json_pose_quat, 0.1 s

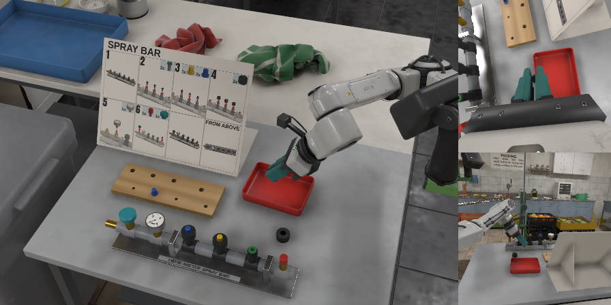R 763 -26 130, 61 -2 -79, -4 -100 0, 11. Base. Camera 538 836 1102, 25 -65 -71, -94 -33 -3
{"arm": {"position": [0.763, -0.026, 0.130], "rotation": [0.005, 0.946, -0.019, 0.324], "gripper": 0.011}, "base": [0.000, 0.000, 0.000]}

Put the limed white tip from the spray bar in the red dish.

{"arm": {"position": [0.764, -0.061, 0.096], "rotation": [0.021, 0.944, -0.064, 0.324], "gripper": 0.000}}
